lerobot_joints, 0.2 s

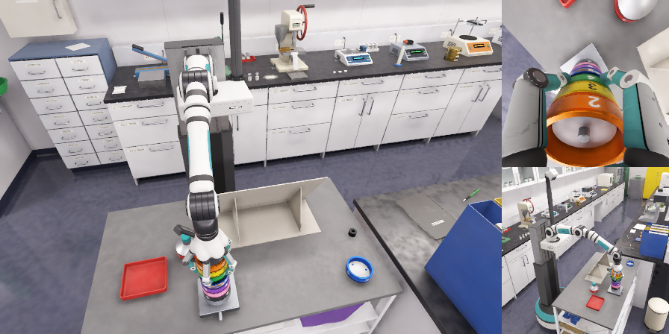R joints 6 72 43 0 63 -96, 800 -73 182, 3 0 -100, 0 100 0, 82, tips 0 -49 146, 47 -15 146, 28 40 146, -29 39 146, -46 -16 146. Torso joints 836. Base. Camera 1279 -68 943, -75 18 -64, 24 97 -1
{"j1.pos": 5.7, "j2.pos": 72.3, "j3.pos": 43.0, "j4.pos": -0.1, "j5.pos": 62.7, "j6.pos": -95.5, "grip.pos": 52, "thumb_x.pos": 0.0, "thumb_y.pos": -49.2, "thumb_z.pos": 145.9, "index_x.pos": 46.7, "index_y.pos": -14.7, "index_z.pos": 146.2, "middle_x.pos": 28.4, "middle_y.pos": 39.5, "middle_z.pos": 146.2, "ring_x.pos": -29.2, "ring_y.pos": 39.1, "ring_z.pos": 146.2, "little_x.pos": -46.4, "little_y.pos": -15.8, "little_z.pos": 146.2, "t1.pos": 836.4, "forward.pos": 0.0, "left.pos": 0.0, "turn_left.pos": 0.0}

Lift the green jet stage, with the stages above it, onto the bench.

{"j1.pos": 6.7, "j2.pos": 66.1, "j3.pos": 51.2, "j4.pos": 0.2, "j5.pos": 60.3, "j6.pos": -96.7, "grip.pos": 42, "thumb_x.pos": 0.0, "thumb_y.pos": -16.3, "thumb_z.pos": 133.3, "index_x.pos": 0.1, "index_y.pos": 1.5, "index_z.pos": 121.9, "middle_x.pos": -1.5, "middle_y.pos": -1.6, "middle_z.pos": 120.8, "ring_x.pos": 1.2, "ring_y.pos": -0.8, "ring_z.pos": 120.8, "little_x.pos": -1.5, "little_y.pos": 1.0, "little_z.pos": 123.2, "t1.pos": 837.2, "forward.pos": -0.2, "left.pos": 0.2, "turn_left.pos": 0.0}
